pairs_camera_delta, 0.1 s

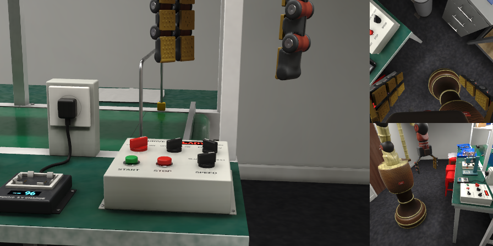R 37 -50 457, -2 97 24, 66 19 -73, 131. Camera 1076, 2 -97 -24

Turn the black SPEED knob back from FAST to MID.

position x=+1 y=-4 z=+50 rotation rx=-0.1 ry=+1.5 rz=+0.4 grip=-39
